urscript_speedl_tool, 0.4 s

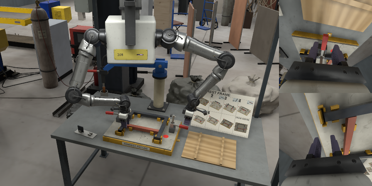R -94 1004 1464, 1 100 -1, 33 0 94, 30. L 335 997 1490, -13 99 4, -32 0 -95, 41. Base. Camera 1157, 0 46 89, 100 0 0

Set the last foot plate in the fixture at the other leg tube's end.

speedl(in_tool([0.236, -0.003, -0.002, -0.01, 0.01, 0.00]), a=5) # right
rq_move(173) # right
speedl(in_tool([0.000, 0.000, 0.000, 0.00, 0.00, 0.00]), a=5) # left
rq_move(144) # left
set_base([0.000, 0.000, 0.000])
